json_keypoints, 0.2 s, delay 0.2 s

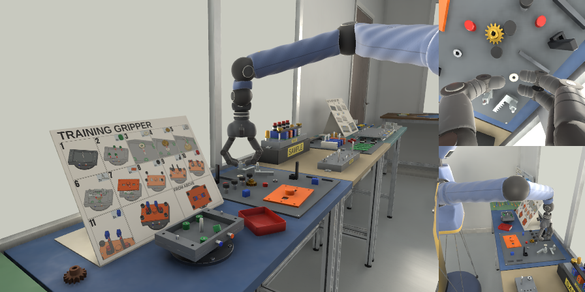R 788 -304 53, 0 0 -100, 87 48 0, 23, tips 0 -24 159, 15 22 160, -15 22 160. Base. Camera 185 647 342, 59 -79 -19, -80 -60 -1
{"arm": {"points": [788.8, -304.8, 172.7, 769.5, -314.8, 52.7, 807.0, -294.0, 52.6], "thumb": [0.0, -23.8, 158.7], "index": [15.2, 21.6, 160.2], "middle": [-15.2, 21.7, 160.0]}, "base": [0.0, 0.0, 0.000]}

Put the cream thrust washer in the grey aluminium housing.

{"arm": {"points": [801.2, -316.4, 144.0, 782.4, -326.0, 24.0, 820.2, -305.7, 24.1], "thumb": [0.0, -24.5, 158.5], "index": [15.2, 21.7, 160.1], "middle": [-15.2, 21.6, 160.2]}}
